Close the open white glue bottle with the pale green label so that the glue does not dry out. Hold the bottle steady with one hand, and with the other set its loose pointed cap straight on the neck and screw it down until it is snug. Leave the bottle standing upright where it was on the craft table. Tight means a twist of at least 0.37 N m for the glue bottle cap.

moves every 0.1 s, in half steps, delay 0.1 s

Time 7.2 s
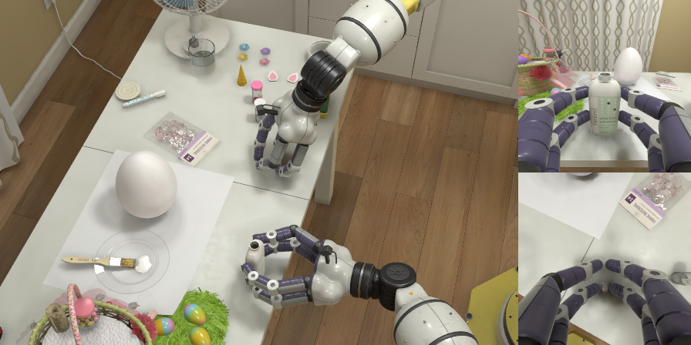C552 R497907574460591493484500599004t529484733i529514733m471524734r471477735e619813655 L489895487406514531531500595056t530541734i529458734m471458734r471541734e612845359

hold
hold
hold
hold
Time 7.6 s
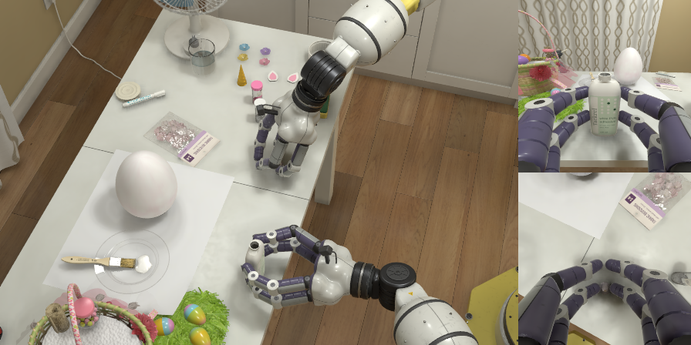C552 R497907574460591493484500599004t529484733i529514733m471524734r471477735e619813655 L489895487406514531531500595056t530541734i529458734m471458734r471541734e612845359

hold
hold
hold
hold
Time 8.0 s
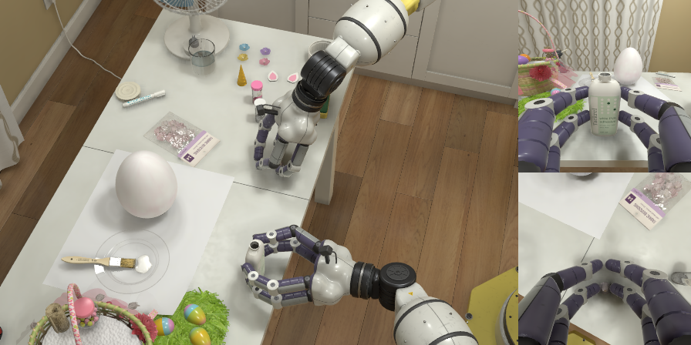C552 R497907574460591493484500599004t529484733i529514733m471524734r471477735e619813655 L489895487406514531531500595056t530541734i529458734m471458734r471541734e612845359

hold
hold
hold
hold
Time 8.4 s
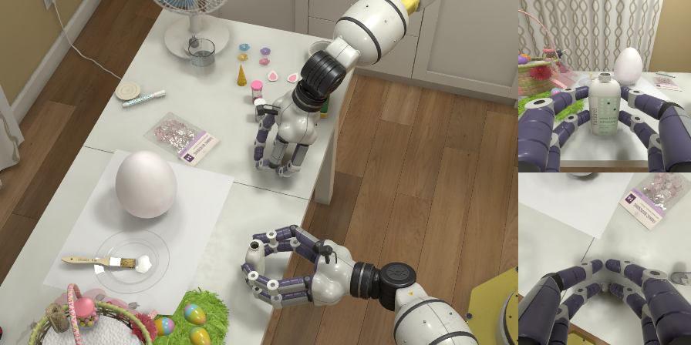C552 R497907574460591493484500599004t529484733i529514733m471524734r471477735e619813656 L489895487406514531531500595056t530541734i529458734m471458734r471541734e612845359

hold
hold
hold
hold
